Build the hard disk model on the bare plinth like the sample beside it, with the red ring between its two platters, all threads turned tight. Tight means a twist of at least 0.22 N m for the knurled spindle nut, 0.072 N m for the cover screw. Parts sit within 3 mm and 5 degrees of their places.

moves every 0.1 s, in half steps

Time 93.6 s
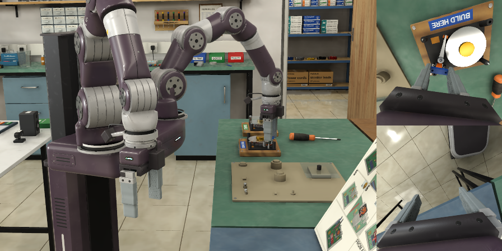C513 R477597491500600499540501592094e457487532 L574618695499600500547501588041e535508673

hold
L498506501500502500500
L497514500
L497514500502502499500
L500512500
L497510500
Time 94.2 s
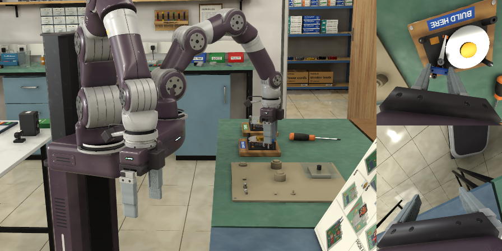C513 R477597491500600499540501592094e457487532 L574621695499600500549500587041e536510674

L497510500
hold
hold
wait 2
L500500500500500500510
L500500500500500500508
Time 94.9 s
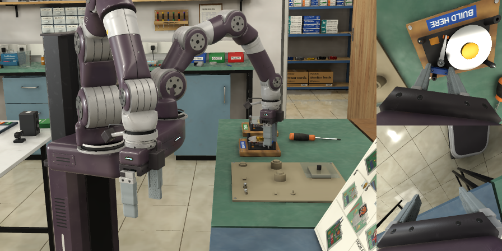C513 R477597491500600499540501592094e457487532 L574623695500600500549500587046e536511674

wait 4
L497498500
hold
L497498500
hold
L497498500
hold
L497498500
L497494500
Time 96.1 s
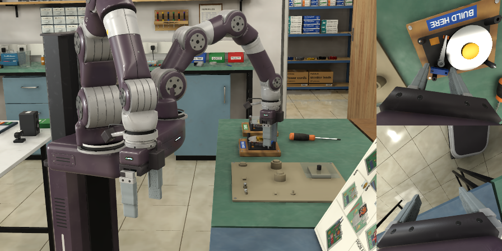C513 R477597491500600499540501592094e457487532 L574623695500600500549500587049e536511674

L497480500
L499464496500500500495
L508454480500494500500
L517454459500488500495
L527468434500486500495
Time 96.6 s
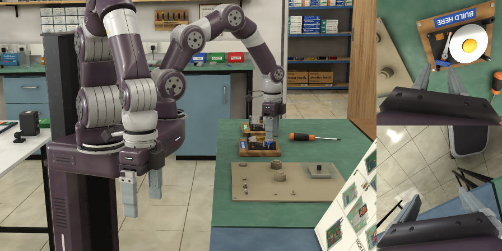C513 R477597491500600499540501592094e457487532 L576614691500600501545499589043e534505669

L534488415498486501495
L540500406497486500495
L540506404497486500495
L540506404499484498495
L538506405499484498495
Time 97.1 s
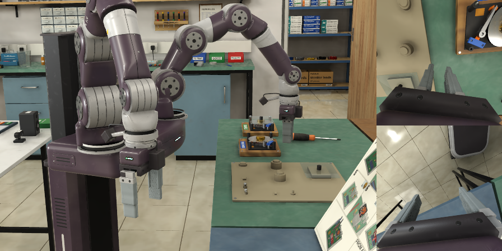C513 R477597491500600499540501592094e457487532 L586614667499600501532500595029e539506656

L541506405499486498497
L540508404497486500500
L540508404497484500500
L540508406497484500500
L537510413499486498500
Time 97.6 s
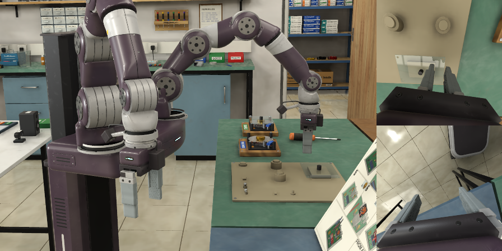C513 R477597491500600499540501592094e457487532 L598616642499600501518500598026e546512643

L531516425499486498500
L522522448499486498500
L512526472497486500500
L505518489
L500506497499496498500
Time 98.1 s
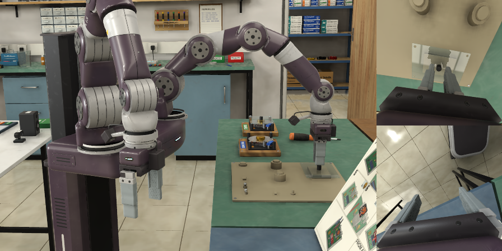C513 R477597491500600499540501592094e457487532 L603621630499600500507500600026e550519636

hold
hold
hold
hold
L500500503
hold
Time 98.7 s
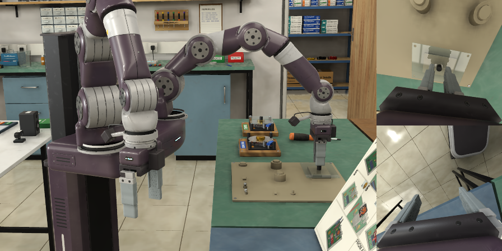C513 R477597491500600499540501592094e457487532 L603622630499600500506500600026e550519636

L501498502
hold
L498498501
hold
L498502501
L500508500
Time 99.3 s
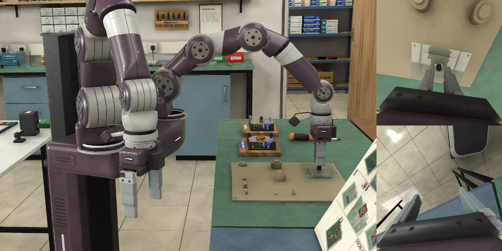C513 R477597491500600499540501592094e457487532 L603622630499600500506500600026e551519636

L500512500
L500512500
L498510501
L497510500
L497508500
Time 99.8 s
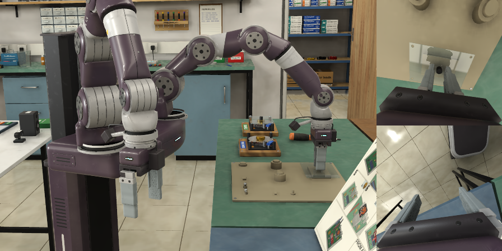C513 R477597491500600499540501592094e457487532 L604626630499600500506500600026e552522636

hold
hold
hold
L498498501500500500493
hold
L498498501500500500493
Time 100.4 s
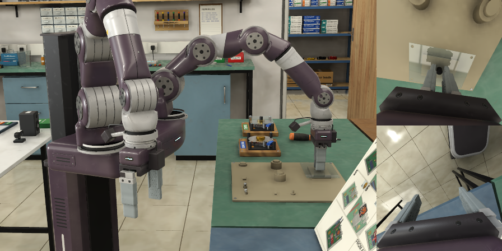C513 R477597491500600499540501592094e457487532 L604626630499600500506500600014e552522636

hold
L498498501500500500495
hold
L498498501500500500495
L498498501500500500504
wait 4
L498484501
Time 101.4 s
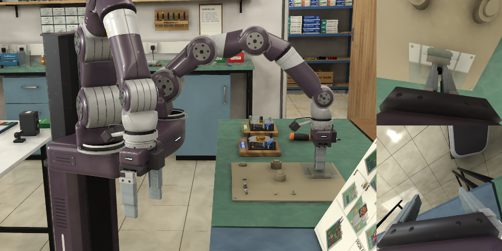C513 R477597491500600499540501592094e457487532 L604626630499600500506500600013e552522636

L497470502
L494456512
L487450526
L475454554
L463466580
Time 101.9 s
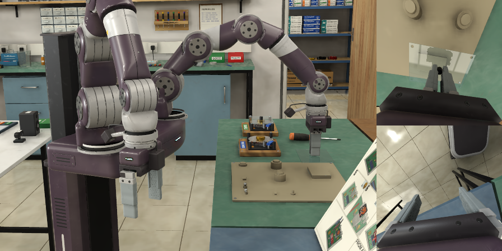C513 R477597491500600499540501592094e457487532 L600615638500600500507500600013e547514640

L457476596
L455486603
L451494605
L453494604
L452494602
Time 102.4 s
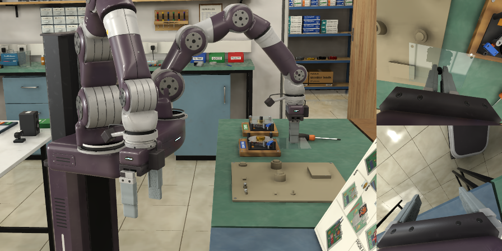C513 R477597491500600499540501592094e457487532 L588612665500600499507501600013e540506654

L452494602
L453496604
L453494604
L452494602
L452494602
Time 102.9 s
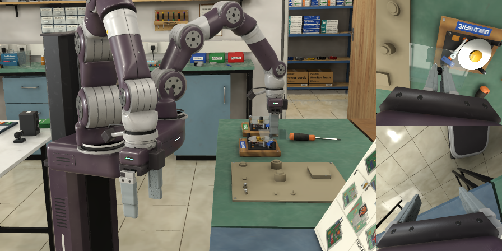C513 R477597491500600499540501592094e457487532 L575611691499600499507501600013e533504668

L456496597
L461502588503500500500
L471512564
L481518540
L491514519
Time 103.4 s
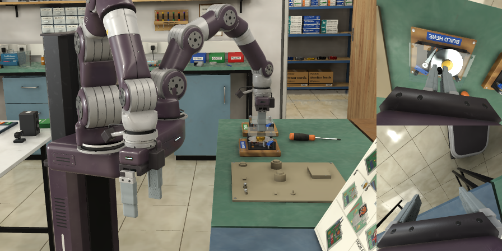C513 R477597491500600499540501592094e457487532 L568614709499600500507500600013e529506679

hold
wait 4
L497498500
hold
hold
L499496498
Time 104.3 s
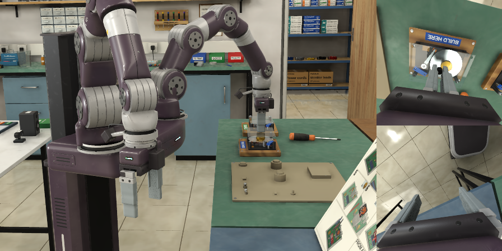C513 R477597491500600499540501592094e457487532 L567614709499600500507500600013e529506679

hold
L499500498
L499508498
L499516498502500499500
L499518498
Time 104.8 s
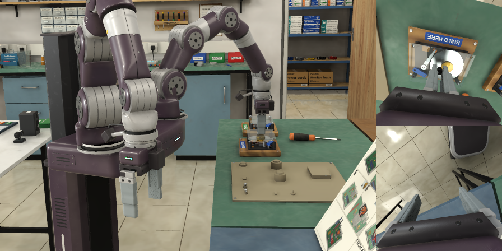C513 R477597491500600499540501592094e457487532 L568616708499600501507499600013e530507679

L500518500
hold
L497502500
hold
hold
L500500500500500500511
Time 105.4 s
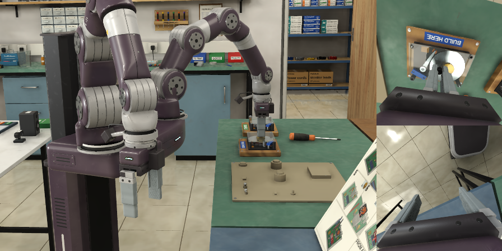C513 R477597491500600499540501592094e457487532 L568618708500600501507499600013e531509680

hold
L500498500
hold
L497496500
hold
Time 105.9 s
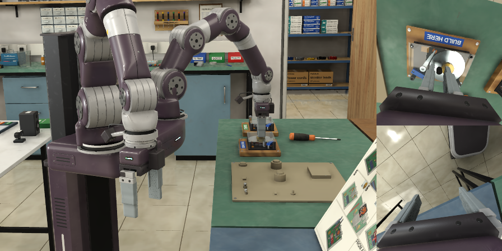C513 R477597491500600499540501592094e457487532 L568618708499600501507499600024e531509680

hold
hold
L499480498
L498462494500500500494
L491458472500496500500
L484464445500490500500
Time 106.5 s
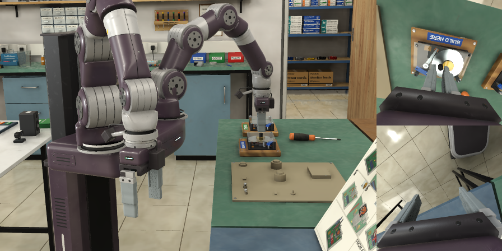C513 R477597491500600499540501592094e457487532 L567613706500600501505499600018e528504677

L478478420500488500500
L474494403500488500500
L473506395497486500500
L473508395497486500500
L474508396498488501500
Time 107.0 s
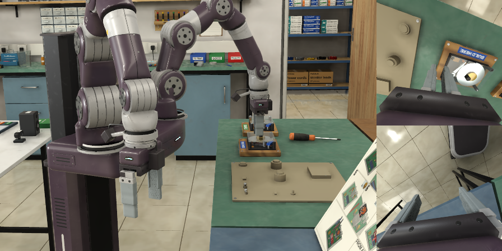C513 R477597491500600499540501592094e457487532 L561611682500600501493499600018e524497664

L473506395498488501500
L472508393497486500500
L471508396497486500500
L471508396496488501500
L473506395496488501500
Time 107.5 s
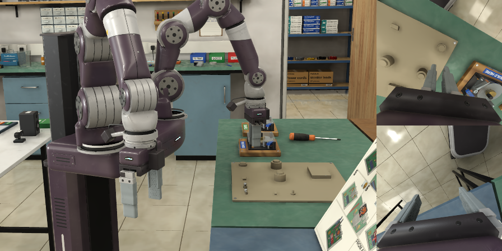C513 R477597491500600499540501592094e457487532 L554613654500600502482498598018e522494649

L473508395497488500500
L473508395497486500500
L472508393497486502500
L470508394497488502500
L471508396496488501500
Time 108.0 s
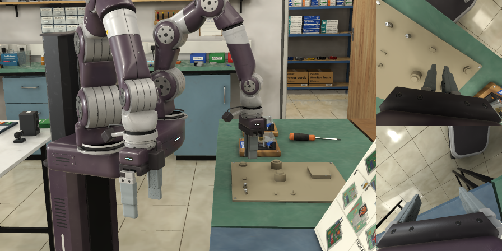C513 R477597491500600499540501592094e457487532 L548615626499600502470498595018e520494634

L471508396496486501500
L474510403496486501500
L476512414496488501500
L483520441496488501500
L490524465496488501500
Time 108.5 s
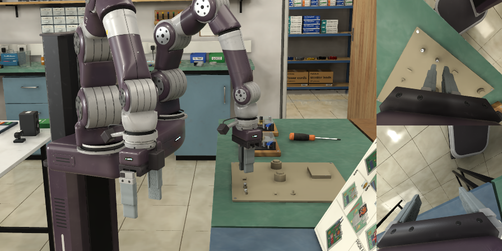C513 R477597491500600499540501592094e457487532 L542618604500600501459499591018e518497620

L496518483498492501500
hold
hold
hold
hold
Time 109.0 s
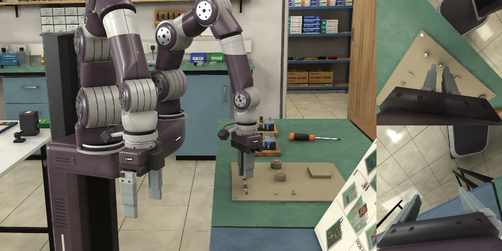C513 R477597491500600499540501592094e457487532 L542621601499600501456499590018e519499618

hold
L500498503
hold
L500500503
L500500503
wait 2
L498504504499496498500
L496510505500490500500
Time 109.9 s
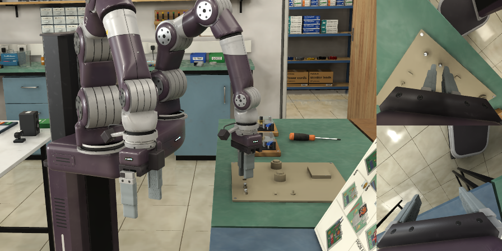C513 R477597491500600499540501592094e457487532 L542621602499600500455499589018e520499618

L496514505498488501500
L498514504498490501500
L498514501500494500500
L498514501
L498514501
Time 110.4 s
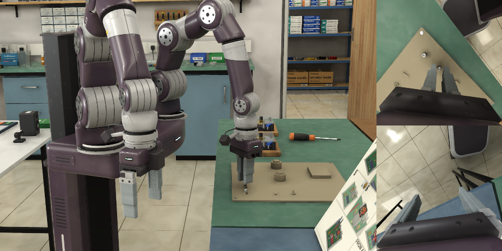C513 R477597491500600499540501592094e457487532 L541625602499600500448499586018e522502616

L500514503
hold
hold
L498498501
hold
L498500501500500500495
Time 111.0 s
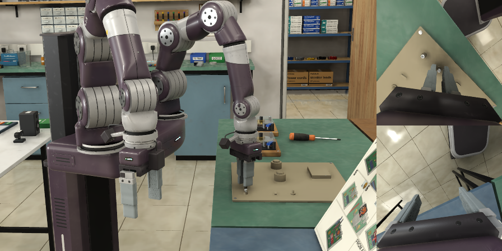C513 R477597491500600499540501592094e457487532 L541627602499600500449499586018e523504616

hold
L498498501500500500495
L498498501499500498496
hold
L500498503500500500497
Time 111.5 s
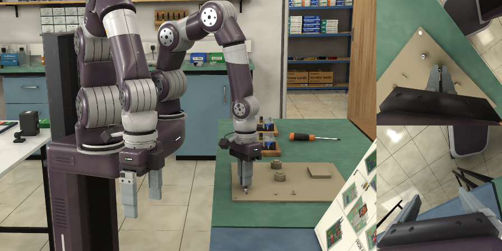C513 R477597491500600499540501592094e457487532 L541627602499600500449500586008e523504616

hold
hold
hold
hold
L498486501
L498472501
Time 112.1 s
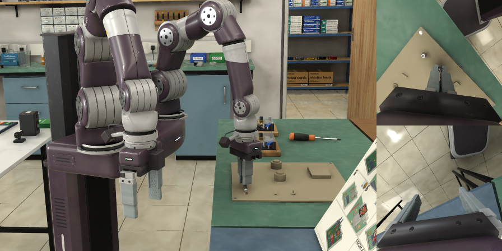C513 R477597491500600499540501592094e457487532 L541626602499600500448499586008e522503616

L498466501
L501466504500496500500
L504464512500480500500
L508462526500462500500
L521470554500442500500
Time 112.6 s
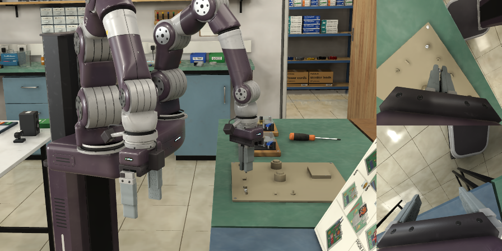C513 R477597491500600499540500592094e458487532 L543616606499600500433500574008e518496621

L532480580501428502500
L539488595501422502500
L539492602503422500500
L542492605502422499500
L542492605502422499500
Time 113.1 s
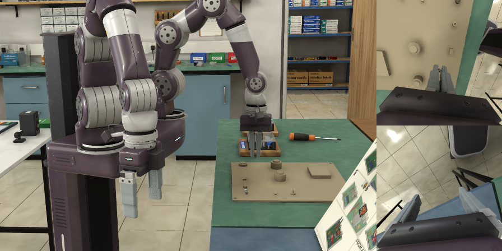C513 R477597491500600499540500592094e457487532 L553613631499600498401499512008e521494636

L542494605504422499500
L542494605504422499500
L541494603504422499500
L541494603503422500500
L541494603503422500500
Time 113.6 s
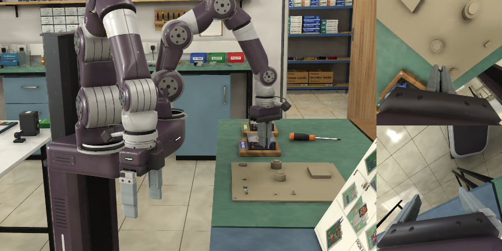C513 R477597491500600499540500592094e457487532 L564612658499600499418498443008e526496651

L543492607503422498500
L542492605503422498500
L542492602503422500500
L539498597503420500500
L534504586504422499500
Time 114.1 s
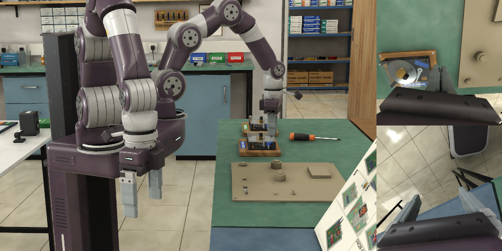C513 R477597491500600499540501592094e457487532 L575611684499600499476499403008e531501665

L524514562503422498500
L514522534502426499500
L506516515502454499500
L501506504502484499500
hold
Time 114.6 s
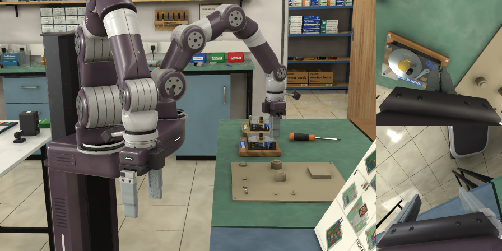C513 R477597491500600499540501592094e457487532 L577614691499600500519500402008e535506670

hold
L500498500
hold
L498502501
L498508501
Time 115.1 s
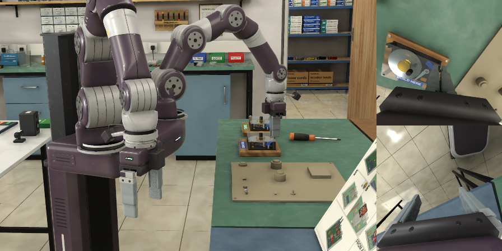C513 R477597491500600499540501592094e457487532 L577615691499600500518500402008e535507670

L498512501
L498512501
L498510501
hold
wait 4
L498498497
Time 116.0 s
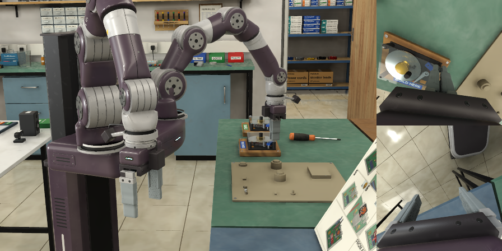C513 R477597491500600499540501592094e457487532 L577618691499600500518500402008e536508671

hold
hold
L497502500
L497506500
hold
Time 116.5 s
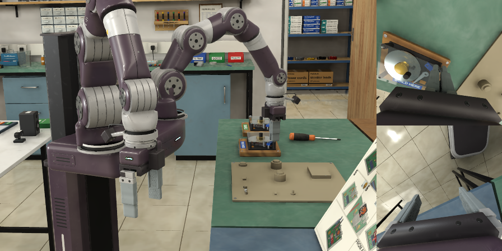C513 R477597491500600499540501592094e457487532 L577618691499600500518500402008e536509671

hold
L499500498500548500500
L499502498500598500500
L499502498500618500500
L499502498500620500500
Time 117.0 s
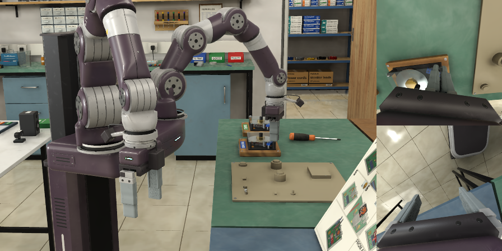C513 R477597491500600499540501592094e457487532 L577618691500600500453500412008e536509671

L500500500500620500500
L500500500500622500500
L500500500500622500500
L500500500500620500500
L500500500500618500500
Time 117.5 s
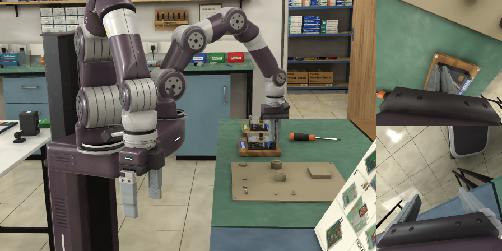C513 R477597491500600499540501592094e457487532 L577618691500600500400500503008e536509670

L500500500500620500500
L500500500500622500500
L500500500500618500500
L502500499500618500500
L502500499500620500500
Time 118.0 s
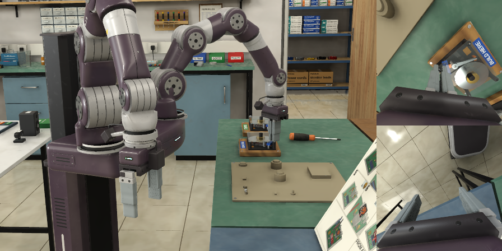C513 R477597491500600499540501592094e457487532 L577618691499600500458500591008e536509671

L502500499502620499500
L502500499502620499500
L502500499500620500500
L502500499500620500500
L502500499500618500500
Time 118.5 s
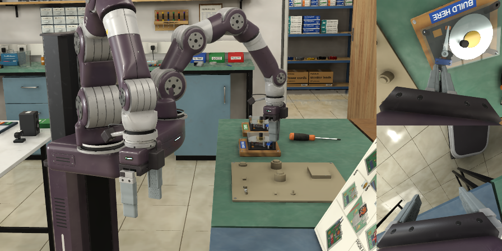C513 R477597491500600499540501592094e457487532 L577619691499600500563500578008e536509671

L502498499500618500500
L500498497500620500500
L500498497502620499500
L500498497502620499500
L500498497500620500500
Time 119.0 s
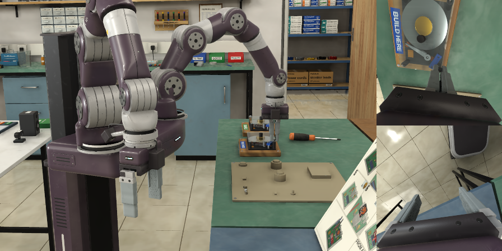C513 R477597491500600499540501592094e457487532 L577619691499600501599501489008e536509670

L500498497500620500500
L500498497500612500500
L499498498500570500500
L499498498499526498500
hold
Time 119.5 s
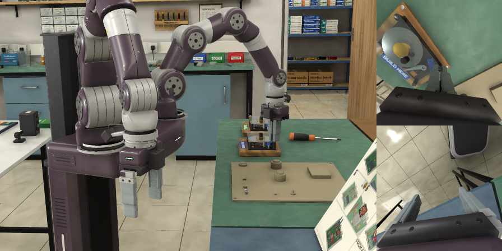C513 R477597491500600499540501592094e457487532 L577619691500600500564500423008e536509670

hold
L499498498500500500507
hold
L499498498500490500500
L500498500500448500500
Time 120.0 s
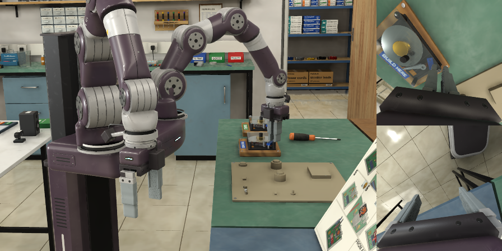C513 R477597491500600499540501592094e457487532 L577619691499600500570501428015e536509670

L500496500499406498500
L500496500499386498500
L498498501500380500500
L498498501500378500500
L497498500500378500500
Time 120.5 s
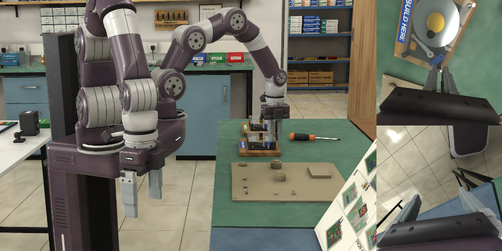C513 R477597491500600499540501592094e457487532 L578618691500600500596500527015e536509670

L497498500499380498500
L497498500499382498500
L498498501500382500500
L500498500500378500500
L499500498500380500500
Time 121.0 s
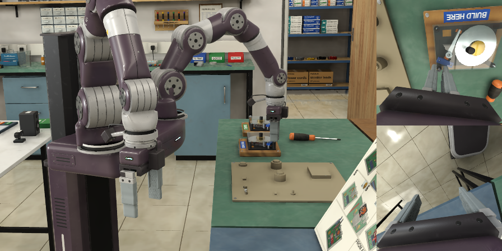C513 R477597491500600499540501592094e457487532 L578618691500600500530500595015e536509670

L497500500499378498500
L497498500499380498500
L498498501499380498500
L500498500500380500500
L497498500498380501500
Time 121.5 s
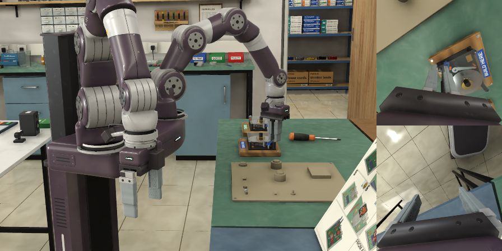C513 R477597491500600499540501592094e457487532 L578619691499600501421499561015e536509670

L497498500499380498500
L497498500499378498500
L497498500500380500500
L500498500500378500500
L500500500499380498500
